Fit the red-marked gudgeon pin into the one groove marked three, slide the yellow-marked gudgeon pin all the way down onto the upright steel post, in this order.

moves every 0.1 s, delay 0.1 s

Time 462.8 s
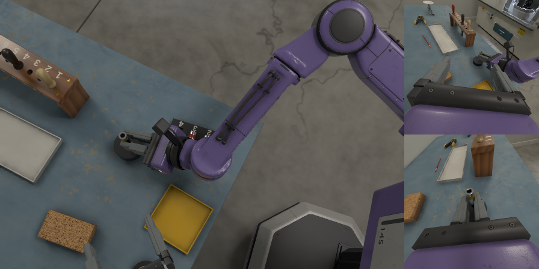C573 R457696309414542530534501594017e561638343 L466656256458540582589502545094e534606145

R501506500
R501506500
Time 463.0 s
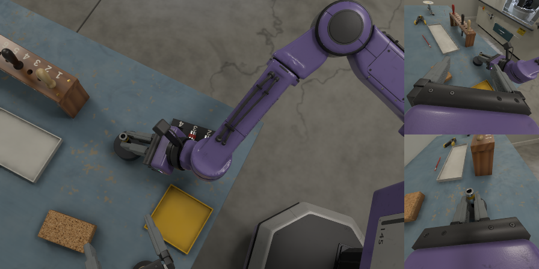C573 R457697309414542530534501594017e561639343 L466656256458540582589502545094e534606145

R501506500
R501506500
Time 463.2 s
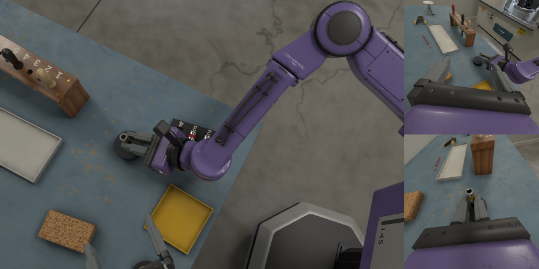C573 R457699309414542530534501594017e561639343 L466656256458540582589502545094e534606145

hold
hold
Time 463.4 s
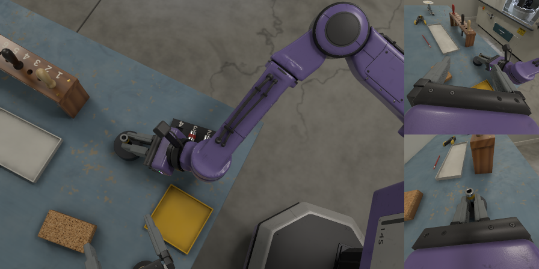C573 R457700309414542530534501594017e560640343 L466656256458540582589502545094e534606145

hold
R501500500500500500535
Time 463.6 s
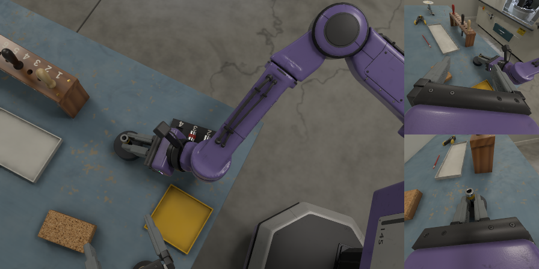C573 R457700309414542530534501594017e560640342 L466656256458540582589502545094e534606145

hold
hold
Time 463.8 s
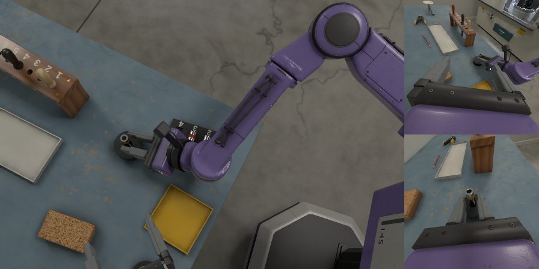C573 R458700309414542530534501594044e560640342 L466656256458540582589502545094e534606145

hold
R501499500500500500540
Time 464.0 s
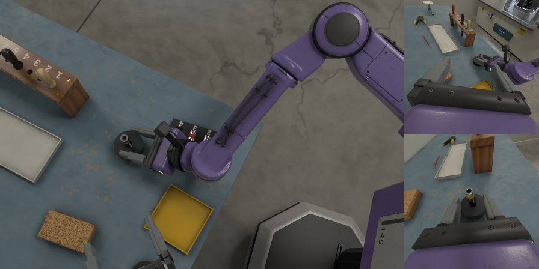C573 R458700309414542530534501594052e560640343 L466656256458540582589502545094e534606145

R506494498500500500540
R513489495500500499512
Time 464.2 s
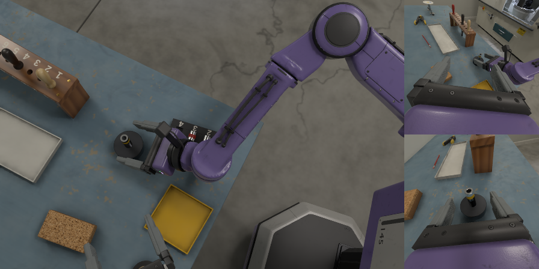C573 R458700309414542530534501594082e560640343 L466656256458540582589502545094e534606145

R520485493498500493500
R523483492496500487500
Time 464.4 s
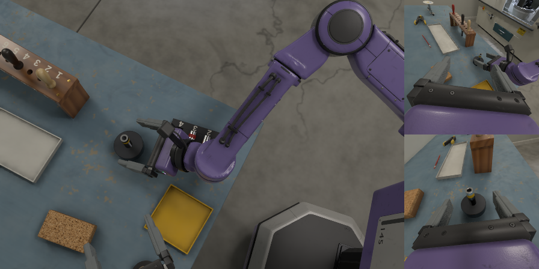C573 R460699308415542530534501594094e561639343 L466656256458540582589502545094e534606145

R522481492494500482500
R521480493493500480500
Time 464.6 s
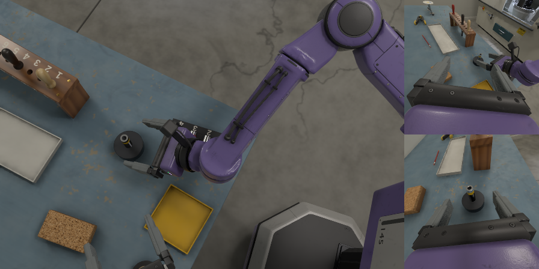C573 R465695306419550529534500594094e564635344 L466656256458540582589502545094e534606145

R518478493493500479500
R517476494493500479500
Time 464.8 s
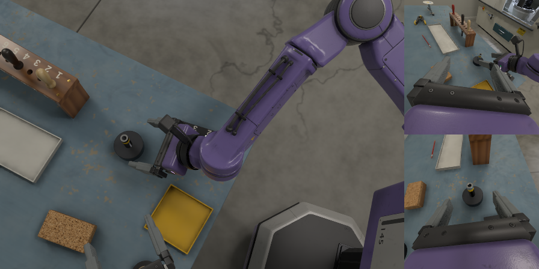C573 R468692305425561527534500594094e566632345 L466656256458540582589502545094e534606145

R516475494492501479500
R517475493492500480500
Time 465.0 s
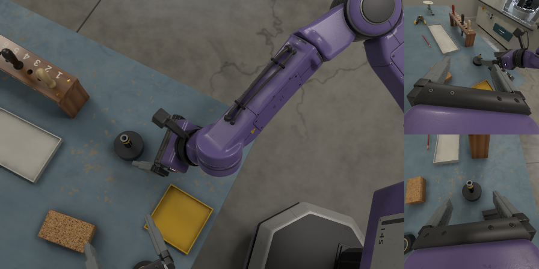C573 R470688304431568525534500594094e568628345 L466656256458540582589502545094e534606145

R516476493493500481500
R514479494494500483500
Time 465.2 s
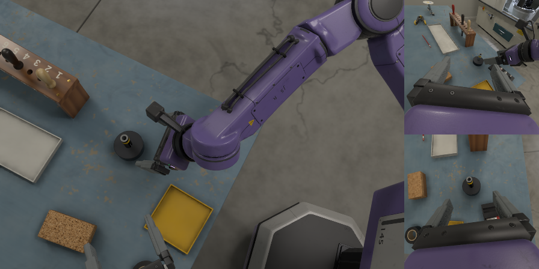C573 R474683303443579521534500594094e569626345 L466656256458540582589502545094e534606145

R509486496496500489500
hold
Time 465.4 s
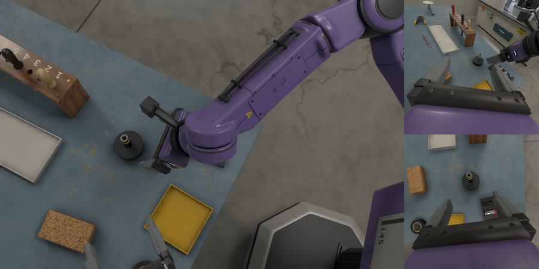C573 R476679302451585518534500594094e569623344 L466656256458540582589502545094e534606145

hold
hold
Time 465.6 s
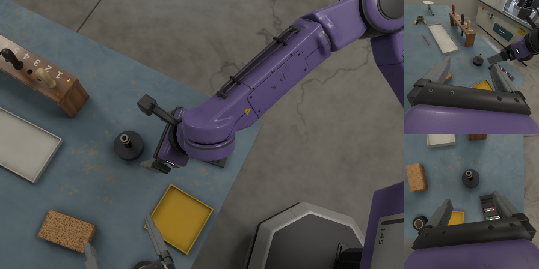C573 R477679302453586517534500594094e569623343 L466656256458540582589502545094e534606145

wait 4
R500501500
hold
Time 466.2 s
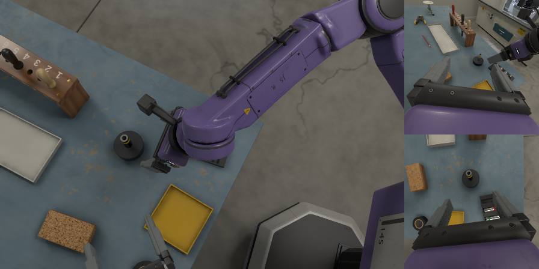C573 R477679302453587517534500594094e569623343 L466656256458540582589502545094e534606145

hold
hold
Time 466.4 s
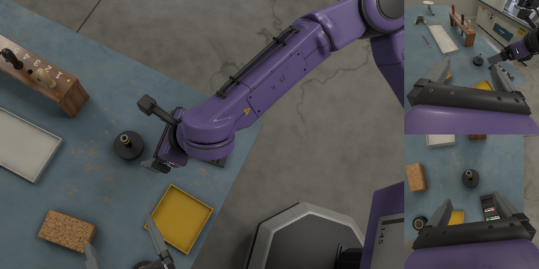C573 R477679302453587517534500594094e569623343 L466656256458540582589502545094e534606145

hold
hold
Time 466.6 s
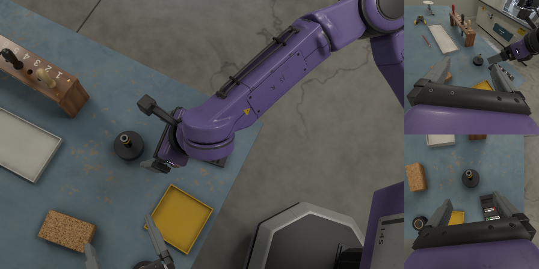C573 R477679302453587517534500594094e569623343 L466656256458540582589502545094e534606145

hold
hold
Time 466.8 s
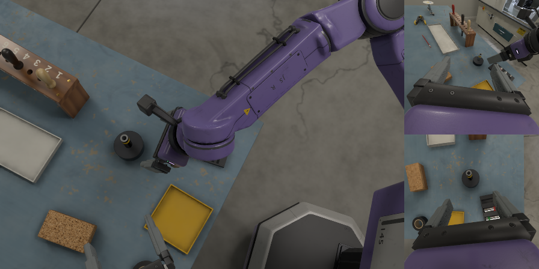C573 R477679302453587517534500594094e569623343 L466656256458540582589502545094e534606145

hold
hold
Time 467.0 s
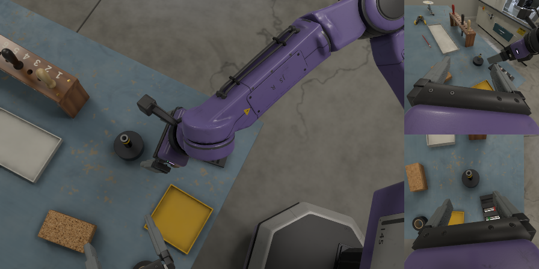C573 R477679302453587517534500594094e569623343 L466656256458540582589502545094e534606145

done
